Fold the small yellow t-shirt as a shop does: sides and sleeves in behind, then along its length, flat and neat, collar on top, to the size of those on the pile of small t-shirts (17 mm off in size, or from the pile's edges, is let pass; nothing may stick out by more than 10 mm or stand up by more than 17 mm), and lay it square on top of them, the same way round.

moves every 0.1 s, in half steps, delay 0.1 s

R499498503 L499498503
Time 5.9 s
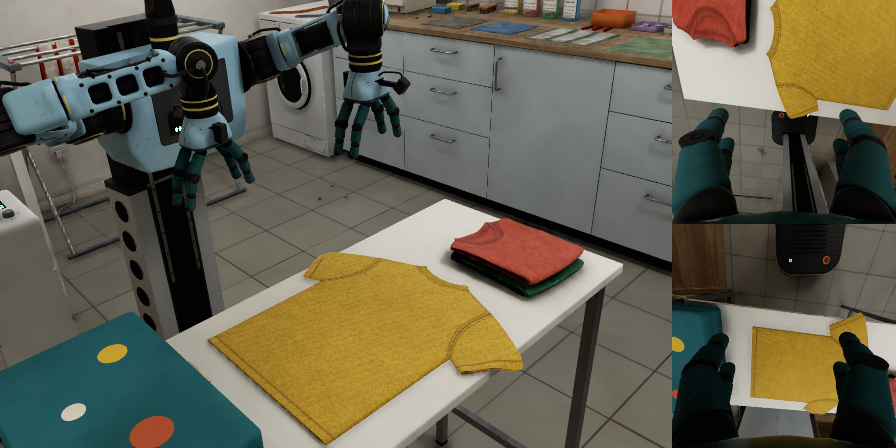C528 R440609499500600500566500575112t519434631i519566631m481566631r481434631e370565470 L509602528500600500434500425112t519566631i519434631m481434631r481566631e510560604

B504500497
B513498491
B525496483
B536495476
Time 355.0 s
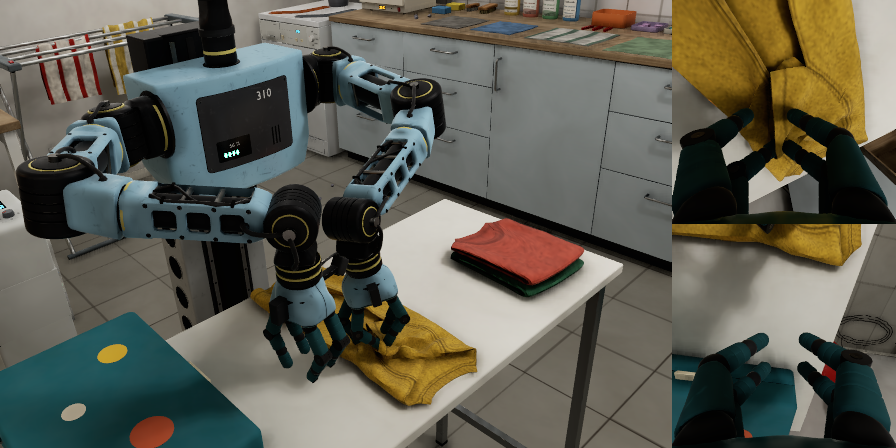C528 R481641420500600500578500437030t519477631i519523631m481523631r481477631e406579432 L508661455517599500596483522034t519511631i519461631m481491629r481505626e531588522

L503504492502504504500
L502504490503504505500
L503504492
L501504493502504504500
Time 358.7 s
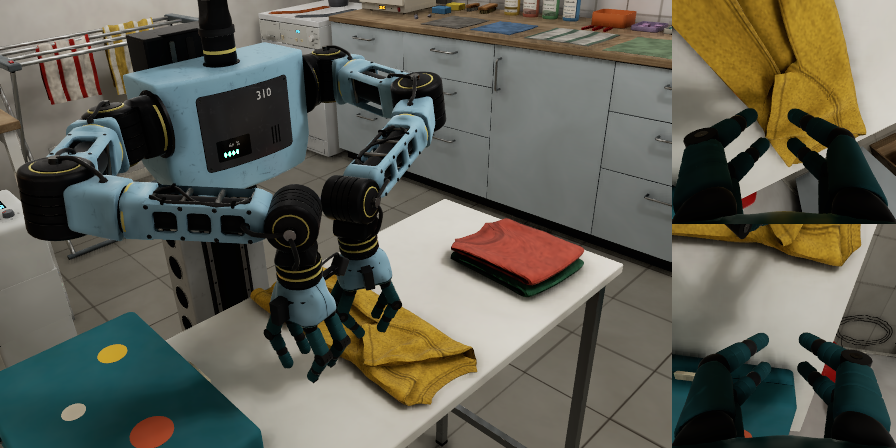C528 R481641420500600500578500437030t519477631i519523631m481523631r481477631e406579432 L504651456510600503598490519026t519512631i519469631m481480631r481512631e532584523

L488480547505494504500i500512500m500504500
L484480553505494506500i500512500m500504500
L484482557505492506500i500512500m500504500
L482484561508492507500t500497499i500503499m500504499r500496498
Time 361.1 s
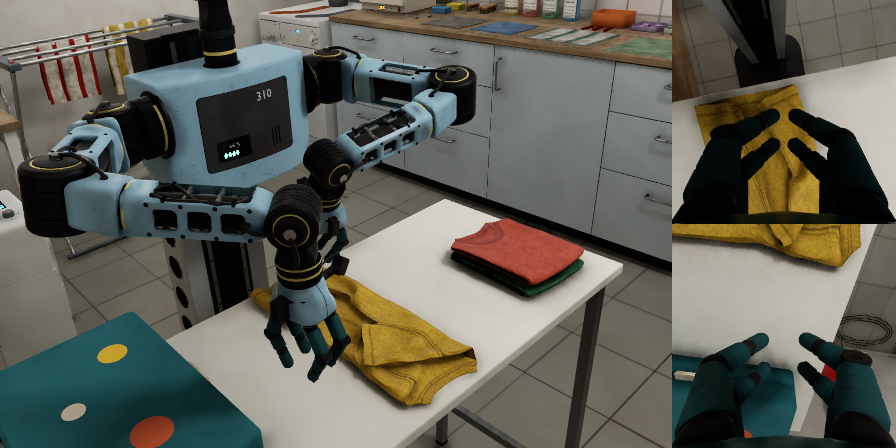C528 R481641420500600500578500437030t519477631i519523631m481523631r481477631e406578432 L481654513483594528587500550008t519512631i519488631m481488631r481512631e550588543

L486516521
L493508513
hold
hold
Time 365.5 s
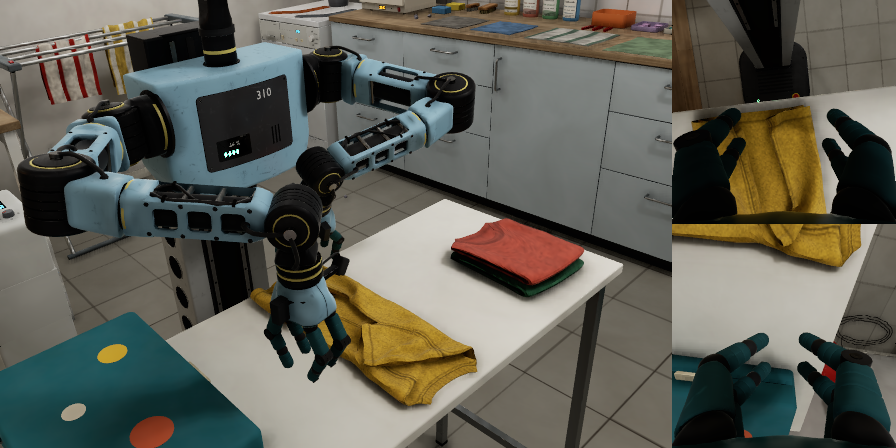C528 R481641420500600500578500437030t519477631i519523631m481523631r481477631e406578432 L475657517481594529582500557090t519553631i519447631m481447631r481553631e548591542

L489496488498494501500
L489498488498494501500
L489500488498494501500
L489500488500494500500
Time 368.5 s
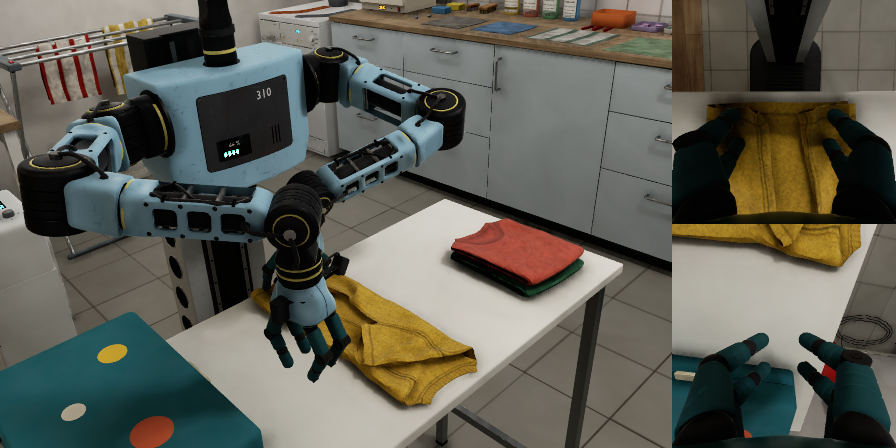C528 R481641420500600500578500437030t519477631i519523631m481523631r481477631e406578432 L469666509478594526576500565090t519553631i519447631m481447631r481554631e543597536

Lr500499500 B478502500
R495496507499502498500 B469503500
R492492511 B471502500
B484501500
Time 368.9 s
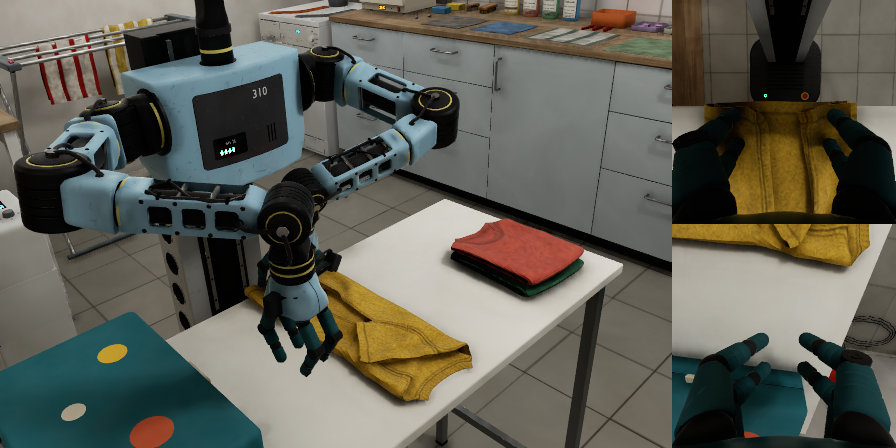C528 R476641428500600500577500437030t519477631i519523631m481523631r481477631e399578441 L463665516478594526576500565090t519553631i519447631m481446631r481553631e537597544

hold
hold
hold
hold
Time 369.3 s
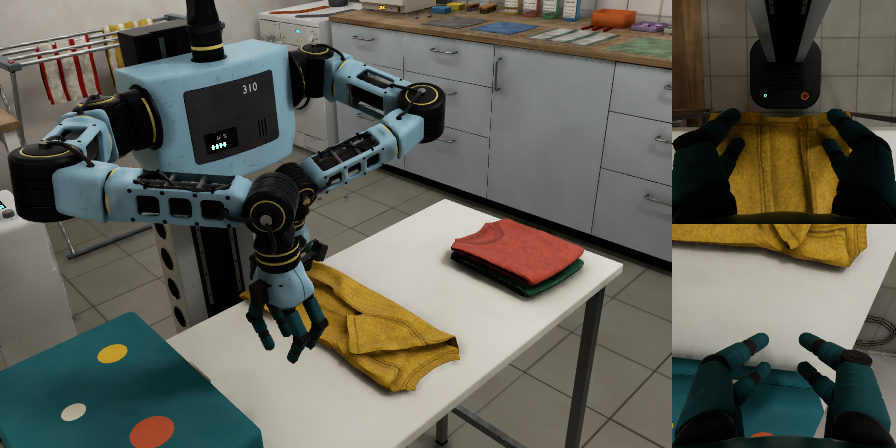C528 R475642429500600501577500436030t519477631i519523631m481523631r481477631e399578442 L463666517477594526576500565090t519553631i519447631m481446631r481553631e536597545

hold
hold
Lm500501500
hold
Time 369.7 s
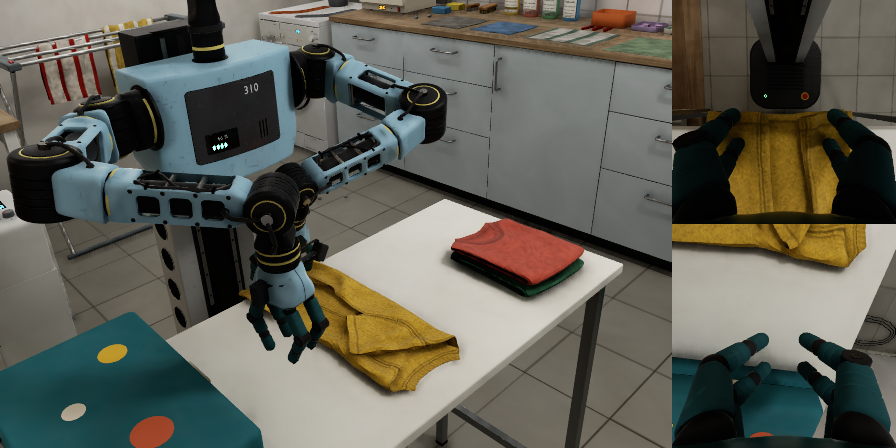C528 R474641430500600500577500436030t519477631i519523631m481523631r481477631e399578442 L462665518478594526576500565090t519553631i519447631m481446631r481553631e536597545

hold
hold
hold
hold
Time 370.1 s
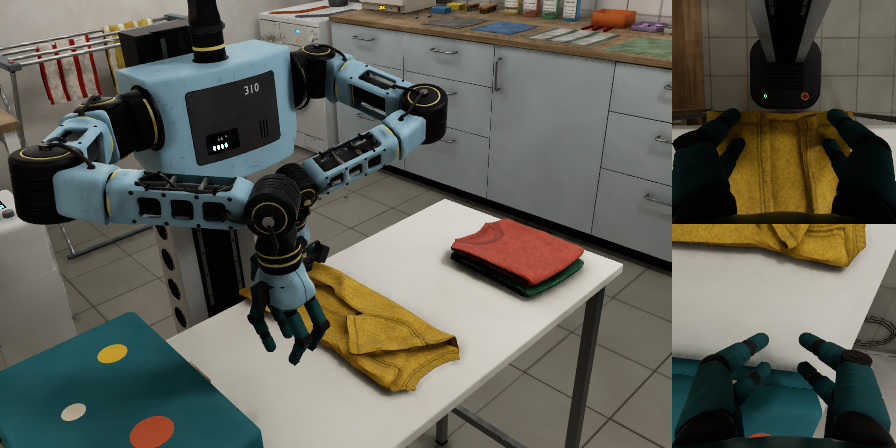C528 R474641430500600500577500436030t519477631i519523631m481523631r481477631e399578442 L462666518478594526576500565090t519553631i519447631m481447631r481553631e536597545

L497500504
L496500506
L494500510
L494500510
L494500510
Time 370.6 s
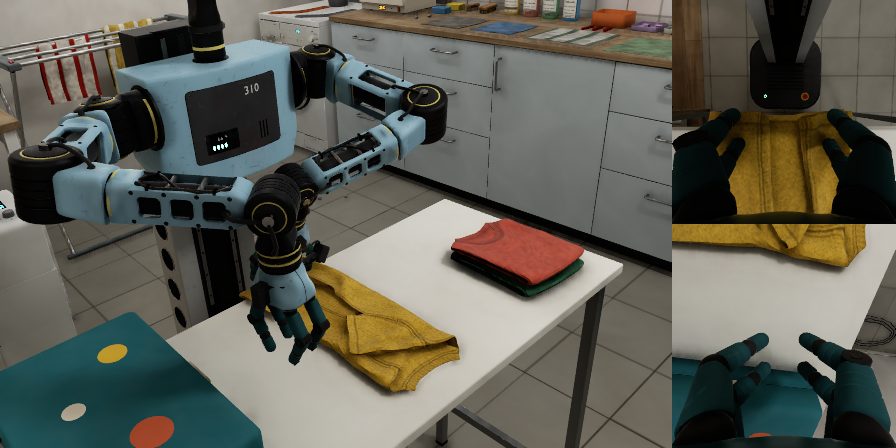C528 R474641430500600500577500436030t519477631i519523631m481523631r481477631e399578442 L462665519478594526576500565090t519553631i519447631m481447631r481553631e536597545

L494500510
hold
L496496506
L499492503
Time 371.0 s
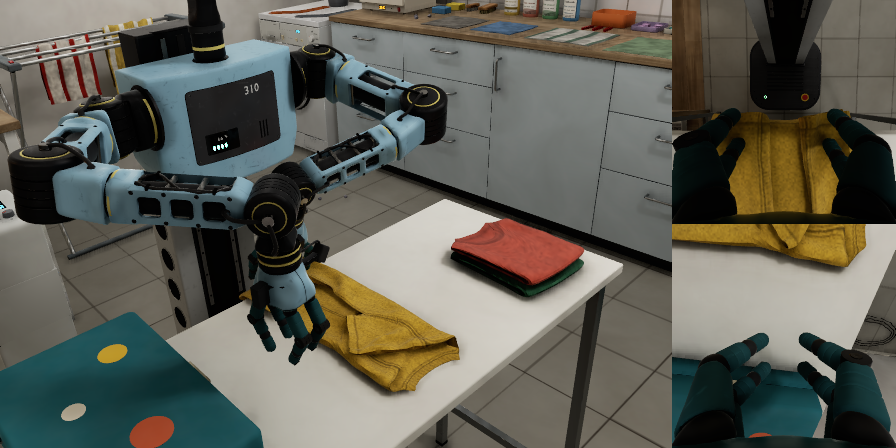C528 R474641430500600500577500436030t519477631i519523631m481523631r481477631e399578442 L461665520478594526576500565090t519553631i519447631m481447631r481553631e536597545

L500484500
L504474498
L505468497
L504472498
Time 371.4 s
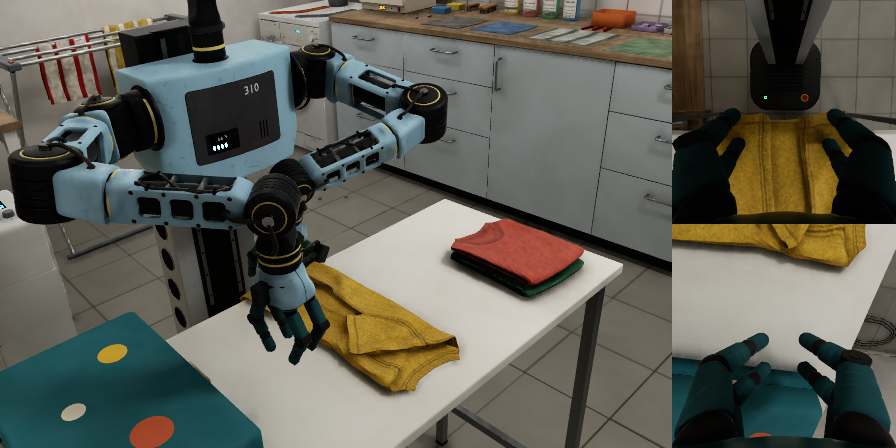C528 R474641430500600500577500436030t519477631i519523631m481523631r481477631e399578442 L461663520478594526576500565090t519553631i519447631m481447631r481553631e537595545

hold
hold
hold
hold
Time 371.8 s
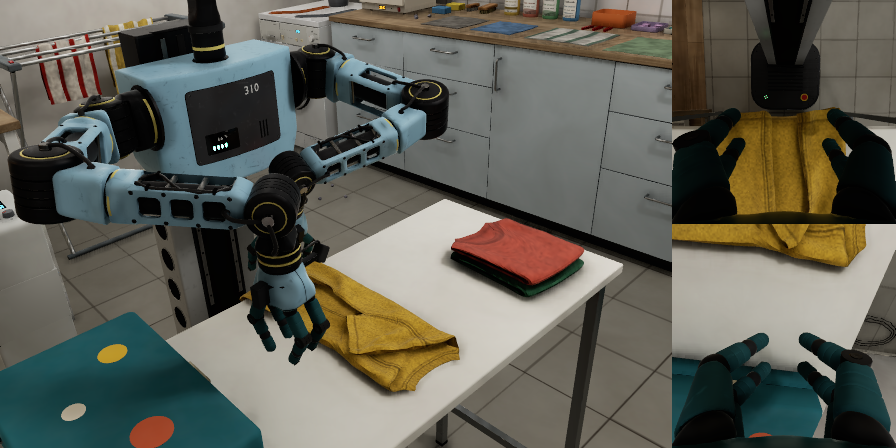C528 R474641430500600500577500436030t519477631i519523631m481523631r481477631e399578442 L461660519478594526576500565090t519553631i519447631m481447631r481553631e537595545

hold
L498496492504504495500
L496492484508506489500
L494494476512508485500
L494498476513508482500
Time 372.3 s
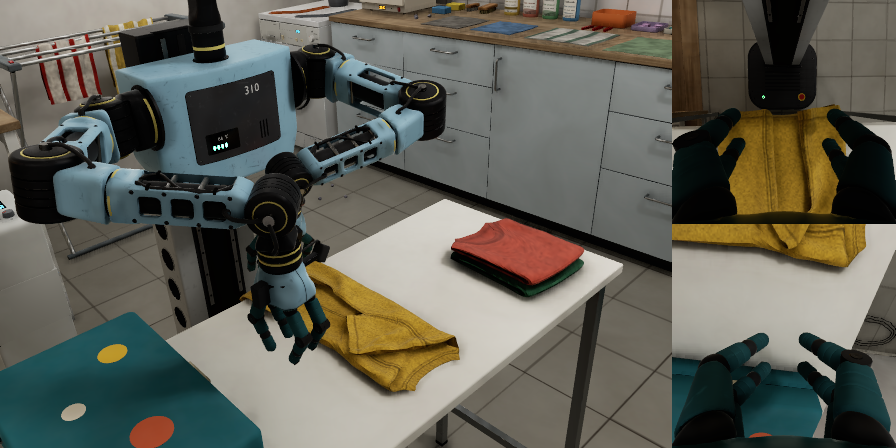C528 R474641430500600500577500436030t519477631i519523631m481523631r481477631e399578442 L461659517483594530577494563090t519553631i519447631m481447631r481553631e534594541

L497506481511506486500
L496514488506504490500
L498516496
L500514500
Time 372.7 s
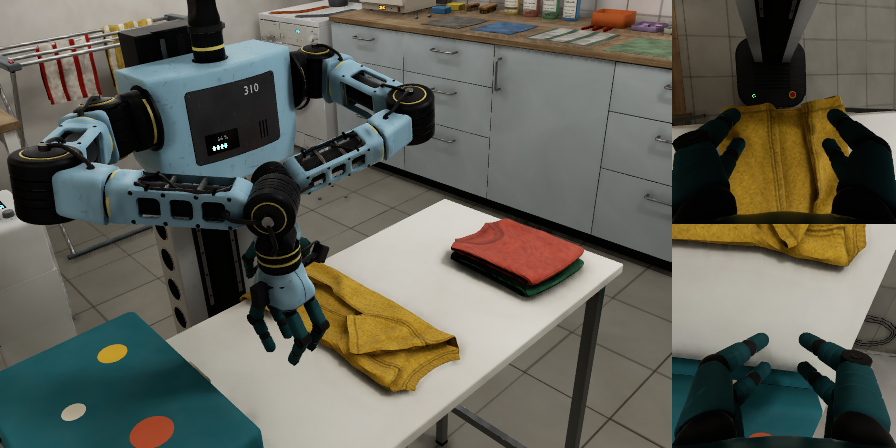C528 R474641430500600500577500436030t519477631i519523631m481523631r481477631e399578442 L461661514490593536578485560090t519553631i519447631m481447631r481553631e529594536

L504510503
L505506506500500500500
L510502511
L512500514
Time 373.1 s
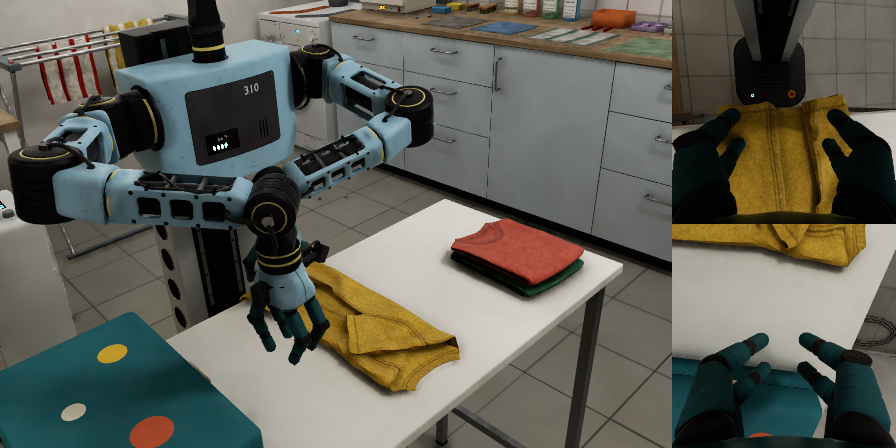C528 R474641430500600500577500436030t519477631i519523631m481523631r481477631e399578442 L461662515490593536578485560090t519553631i519447631m481447631r481553631e529595537

L514500513
L514500513
L513500512
L511498512
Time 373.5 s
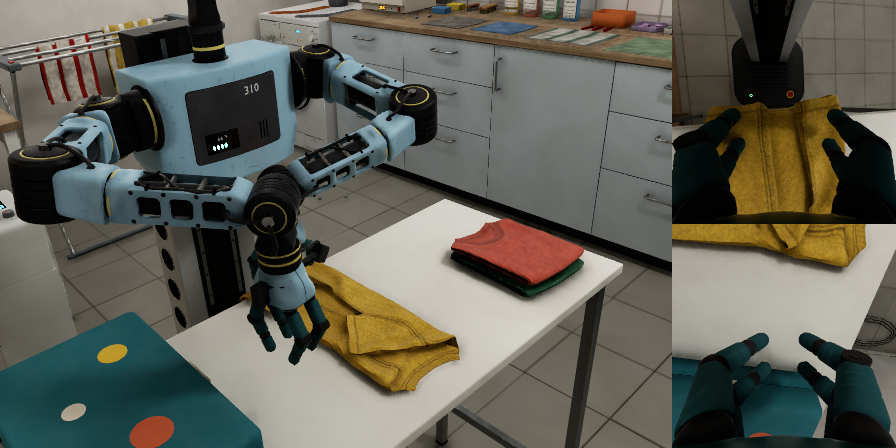C528 R474641430500600500577500436030t519477631i519523631m481523631r481477631e399578442 L464662516490593536578486560090t519553631i519447631m481447631r481553631e531595539

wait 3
L501500502
hold
hold
L501502502
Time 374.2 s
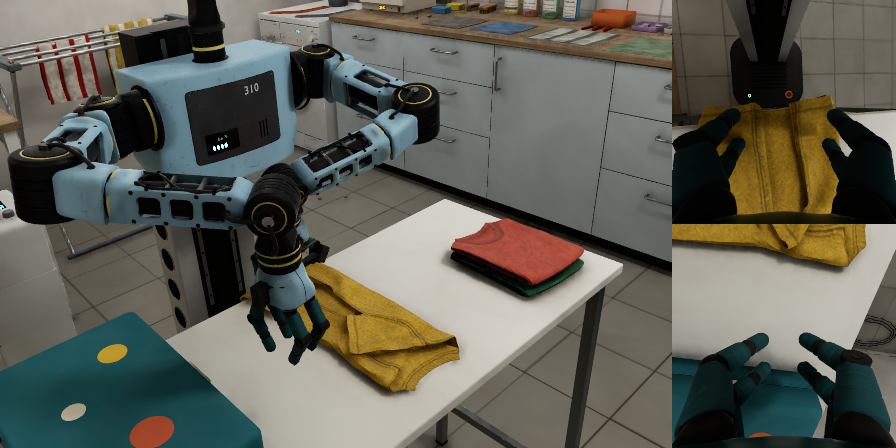C528 R474641430500600500577500436030t519477631i519523631m481523631r481477631e399578442 L465662517490593536578485560090t519553631i519447631m481447631r481553631e532594540

L499504503
L501504502
L502504504
L505502506
L507502510
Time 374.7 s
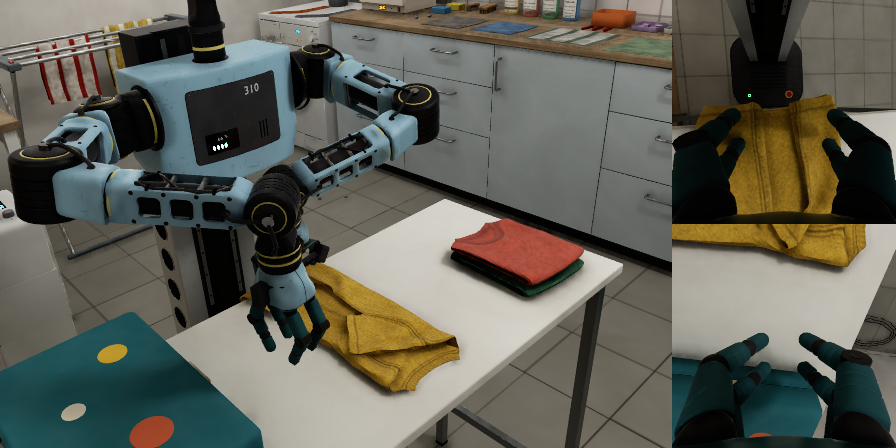C528 R474641430500600500577500436030t519477631i519523631m481523631r481477631e399578442 L465663517490593536578485560090t519553631i519447631m481447631r481553631e532595540

L511500512
L511500512
L511500512
L510500511
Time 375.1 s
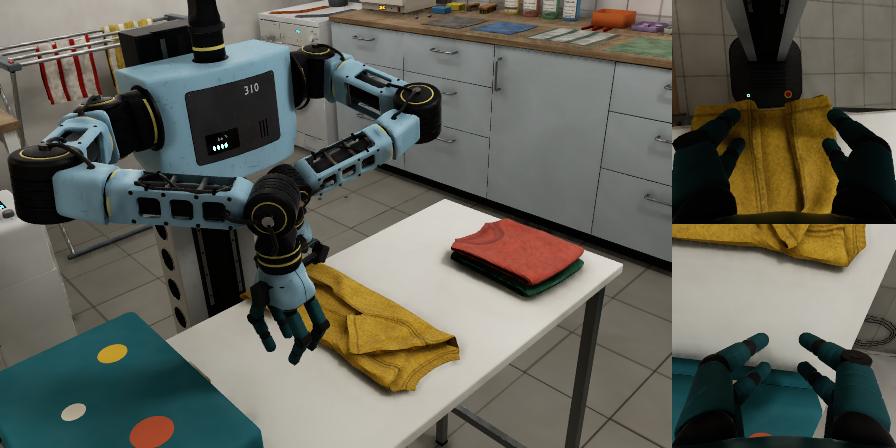C528 R474641430500600500577500436030t519477631i519523631m481523631r481477631e399578442 L466663519490593536578486560090t519553631i519447631m481447631r481553631e533595541

hold
hold
hold
hold
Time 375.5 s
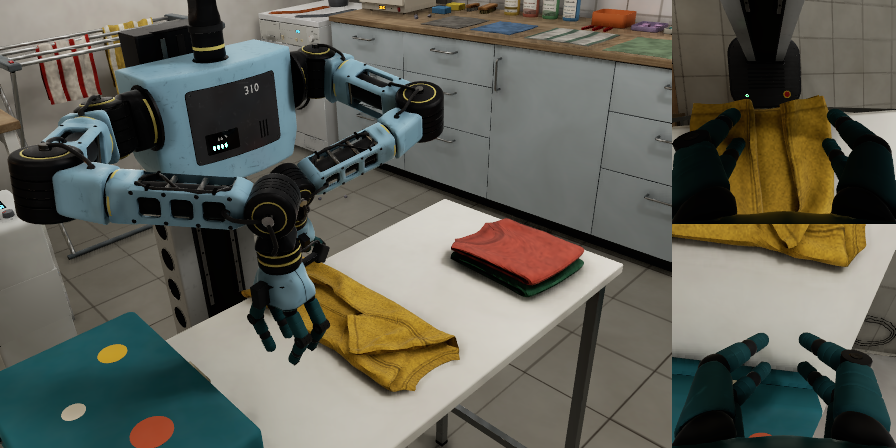C528 R474641430500600500577500436030t519477631i519523631m481523631r481477631e399578442 L467663520490593536578485560090t519553631i519447631m481447631r481553631e534595542

L500494504e498490496
L500486504
L500474504
L501468502
L501474502
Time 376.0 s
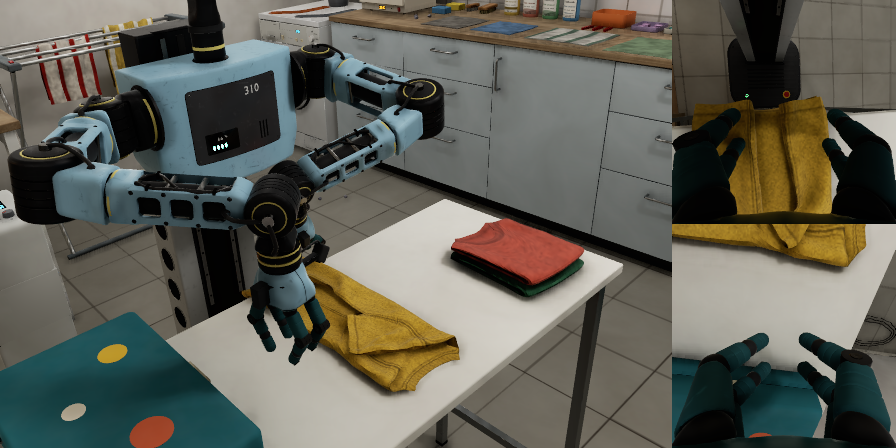C528 R474641430500600500577500436030t519477631i519523631m481523631r481477631e399578442 L467661520490593536578485560090t519553631i519447631m481447631r481553631e535592542

hold
hold
hold
hold
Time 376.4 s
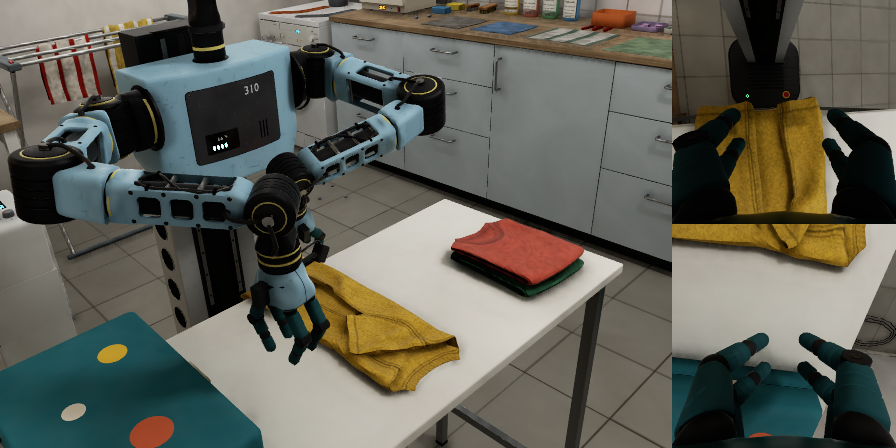C528 R474641430500600500577500436030t519477631i519523631m481523631r481477631e399578442 L467658520490593536578485560090t519553631i519447631m481447631r481553631e535591542

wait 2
Rt500495500i500505500m500505500r500495500 L509492500498486496500t500494500i500507500m500507500r500493500
L519486497499472494500t500489500i500512500m500512500r500488500
L530482494498462492500t500489500i500512500m500512500r500488500
L535480493497458490500t500489500i500512500m500512500r500489500
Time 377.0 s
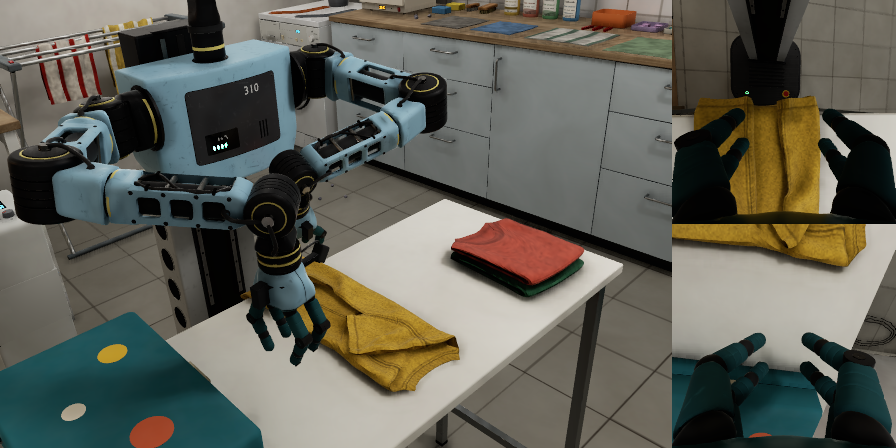C528 R474641430500600500577500436040t519472631i519528631m481528631r481472631e399578442 L470656519488593533568484571070t519543631i519457631m481457631r481543631e537590544

L539478489497456490500t500489500i500512500m500512500r500488500
L541476488497456490500t500489500i500512500m500512500r500488500
L545476486497456490500t500499500i500502500m500502500r500498500
L546476485497456490500t500490498i500515497m500515497r500485497
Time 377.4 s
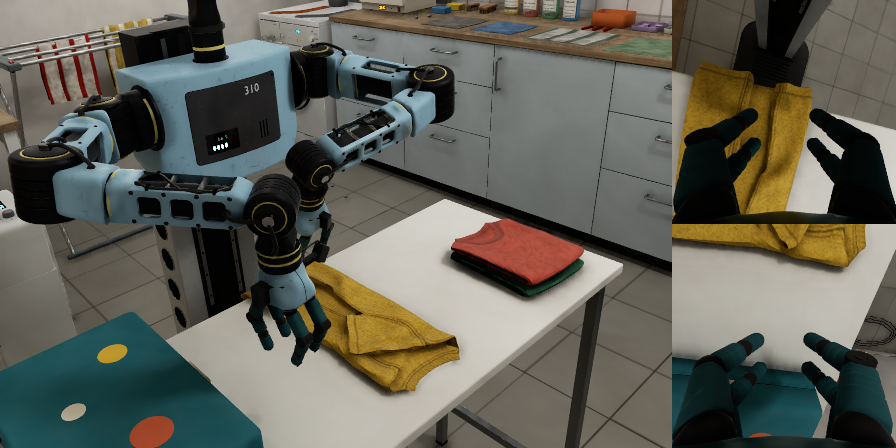C528 R474641430500600500577500436040t519472631i519528631m481528631r481472631e399578442 L476653517485595529550482585050t519533632i519467631m481467631r481533631e541587550

L551476481497456490500t500495500i500505500m500505500r500495500
L553478480497456490500t500487497i500519496m500519496r500481496e518478531
L553478477497456490500t500500501i500500501m500500501r500499501e517478529
L556480474497456490500i500497501m500497501r500503501e515478529
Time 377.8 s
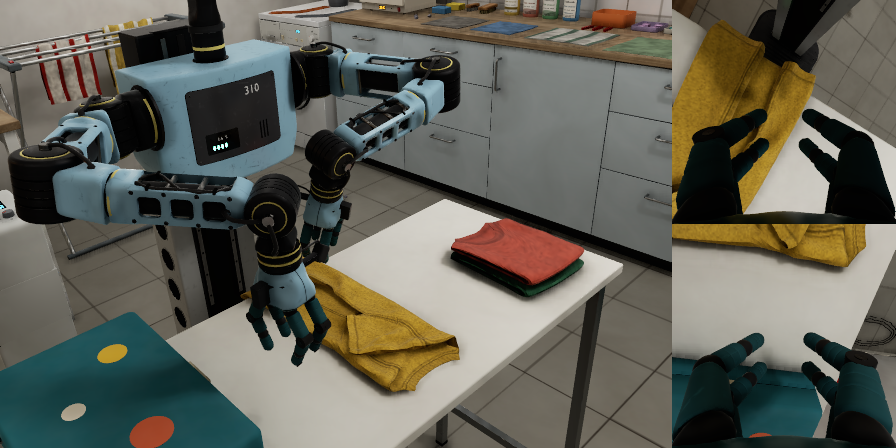C528 R474641430500600500577500436040t519472631i519528631m481528631r481472631e399578442 L485650513484596524527481595028t519524630i519479629m481480629r481521629e545584556

L557482471497456490500t500504501
L558484468497456490500
L560484467497456490500
L559486466496456488500
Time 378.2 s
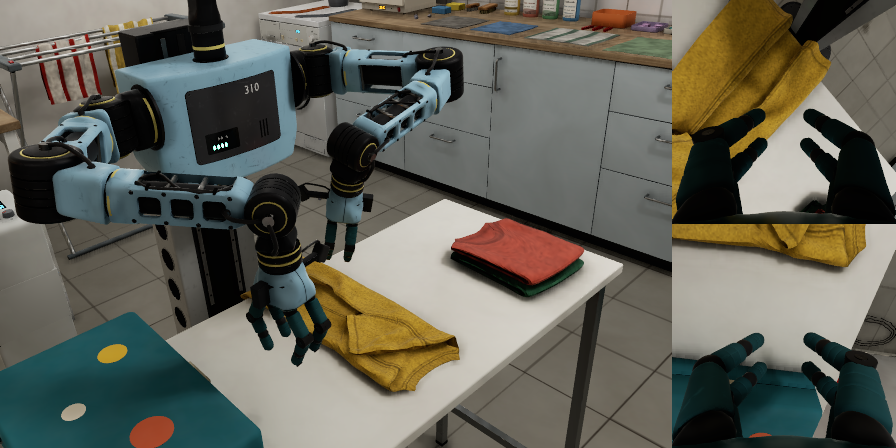C528 R474641430500600500577500436040t519472631i519528631m481528631r481472631e399578442 L494647508484597519501481598039t519528631i519472631m481473631r481527631e546581560

R504500503 L560490463496456488500
R509500504500498500500 L558494459496456488500
R513502504 L559496457497456490500
R517502507 L558498455497456490500
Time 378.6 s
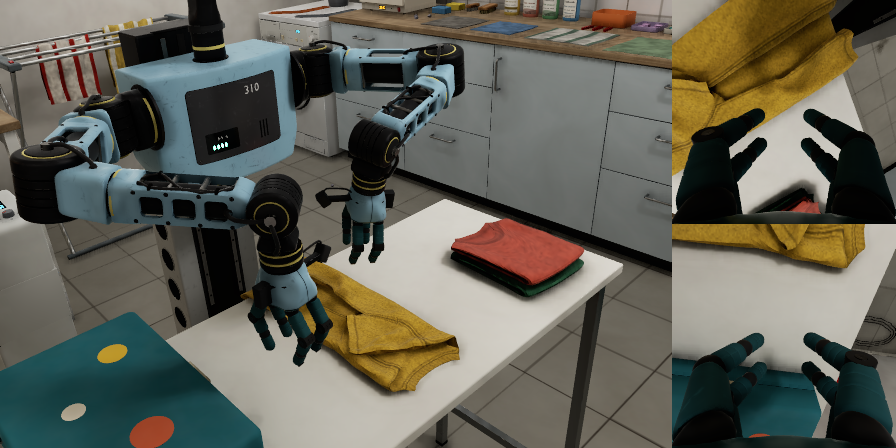C528 R475641430500600500577500437040t519472631i519528631m481528631r481472631e400578442 L504646501485598513476483596039t519528631i519472631m481473631r481528631e547580561

R520504508500496500500 L557502453497456490500e495490491
R522504507 L554504452496456488500e493490486
R524506508501496502500 L553508450496456488500
R527508509501496502500 L553510450496456488500
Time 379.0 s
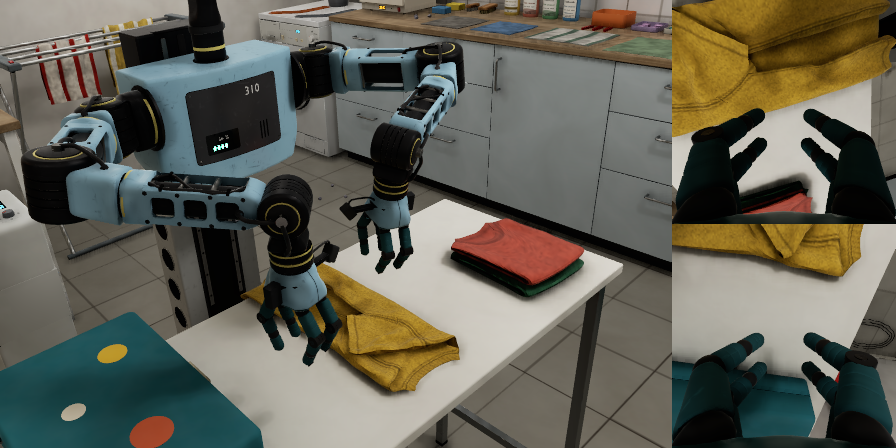C528 R479642431500600501579501438040t519472631i519528631m481528631r481472631e404579442 L513646493488599509452486587039t519528631i519472631m481473631r481528631e546579559

R529510508 L551512450496456488500
R531512509500496500500 L549514450496456488500
R534512510500494500500 L544516450496456488500
R534512510 L543518451495456489500
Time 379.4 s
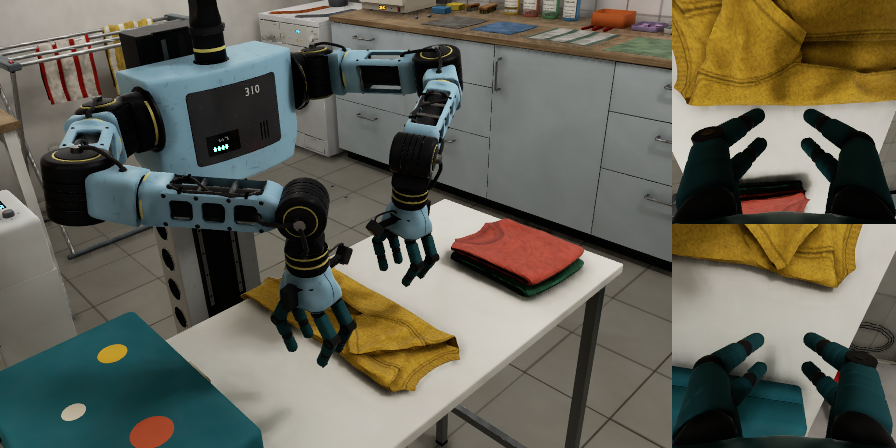C528 R484644432499600501580502440040t519472631i519528631m481528631r481472631e409580443 L522649484492600505431490572039t519528631i519472631m481473631r481528631e544580555

R536514509500494500500 L541520452495456489500
R537516510 L539520453495458491500
R537518510500494500500 L535520455496470493500
R537520510e548506516 L532520457
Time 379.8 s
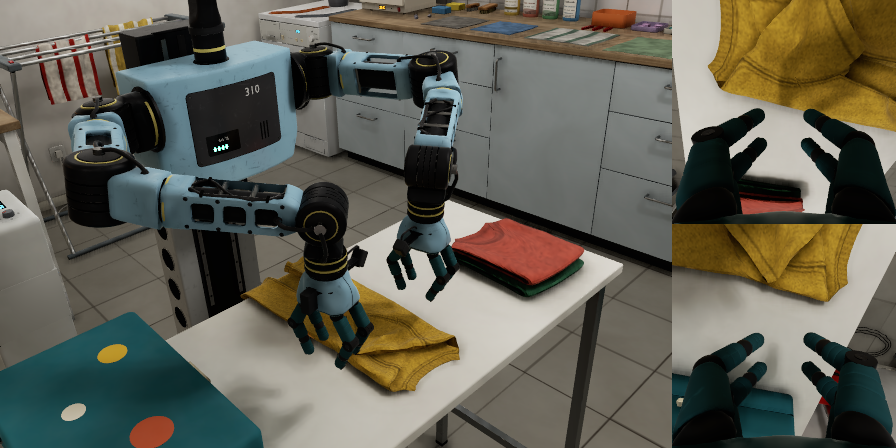C528 R490647433498600502582502442040t519472631i519528631m481528631r481472631e416582445 L529652476496600502416495554039t519528631i519472631m481473631r481528631e541582550

R537520510500494500500 L528520459
R538520512 L527520461
R537522510498496501500 L524520463
R537522510498496501500 L520518469
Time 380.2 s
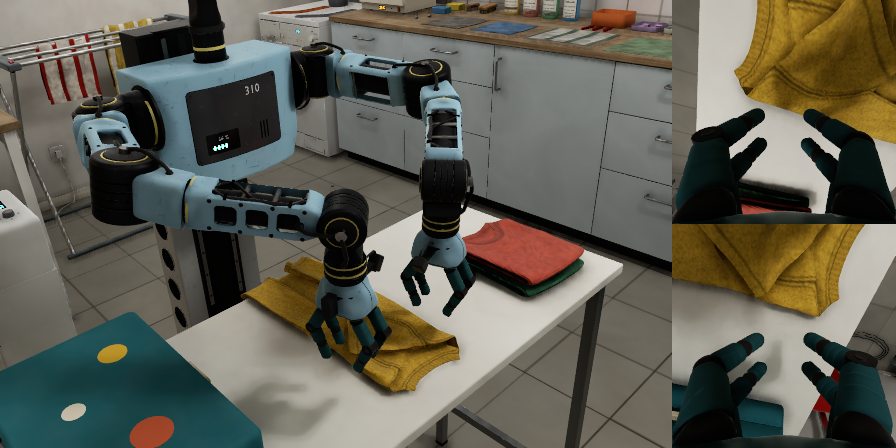C528 R497651434498600502583503445040t519472631i519528631m481528631r481472631e423583448 L534655469496600502415496552039t519528631i519472631m481473631r481528631e537585544

R534520510500496500500 L512512480
R532520510500496500500 L506506490
R530518510500496500500
R527518509
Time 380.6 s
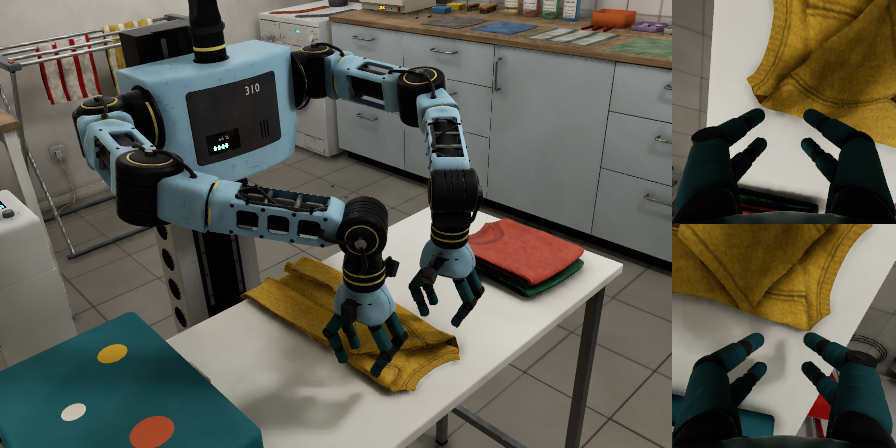C528 R502654436497600502584504446040t519472631i519528631m481528631r481472631e430586452 L536657466497600502415496552039t519528631i519472631m481473631r481528631e534587541

R524516508500496500500
R520514508
R514508506
hold
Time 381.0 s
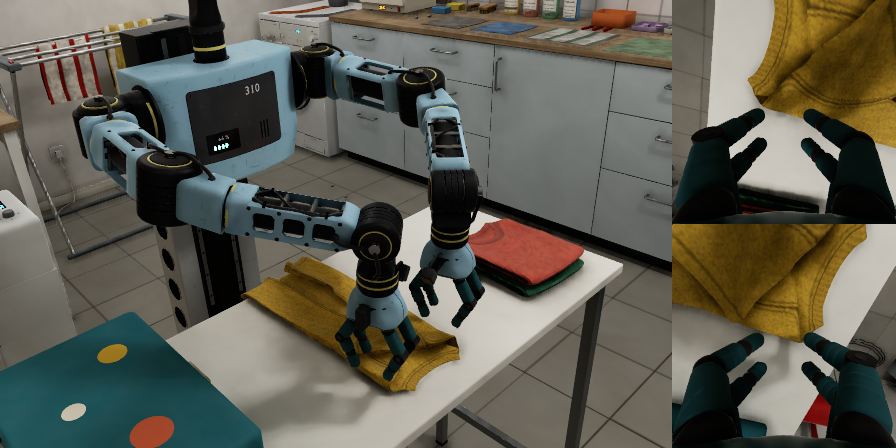C528 R506657437497600502585504448040t519472631i519528631m481528631r481472631e435588455 L536657466497600501415497552039t519528631i519472631m481473631r481528631e534587541

hold
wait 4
R496500500
hold
hold
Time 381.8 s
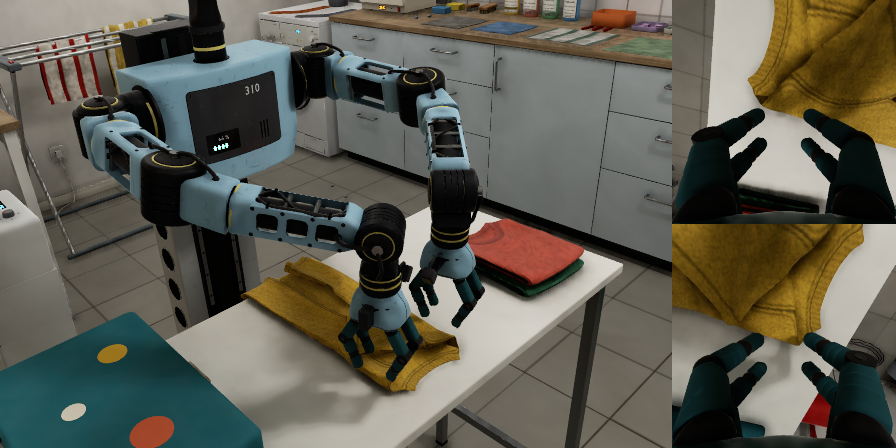C528 R506657437497600502585504448040t519472631i519528631m481528631r481472631e435588455 L536657466497600501415497552039t519528631i519472631m481473631r481528631e534587541

hold
hold
B503500500
B511500500
B519500500
